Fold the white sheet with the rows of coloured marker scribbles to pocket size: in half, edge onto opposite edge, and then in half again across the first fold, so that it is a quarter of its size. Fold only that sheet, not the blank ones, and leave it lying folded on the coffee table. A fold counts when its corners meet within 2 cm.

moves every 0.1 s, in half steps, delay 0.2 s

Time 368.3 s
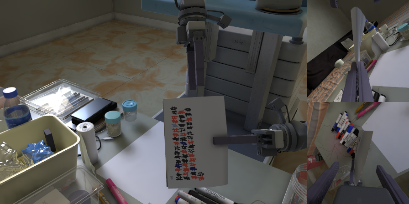C531 R527573396503582443495557582080e523455462 L536597377400500494495558582002e600524379

R502550462500500500472
R502532473
R501514484500500500460
R501502493500500500475
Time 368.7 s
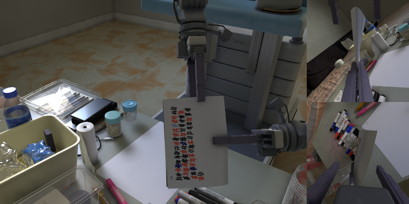C531 R527582389503582443495557582054e524463455 L536597377400500494495558582002e600524379

R501498496
hold
hold
hold
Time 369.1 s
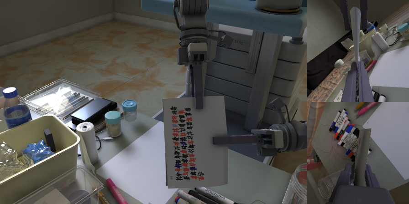C531 R528583388503582443495557582027e524463454 L536597377400500494495558582002e600524379

R499498499499500499485
hold
hold
hold
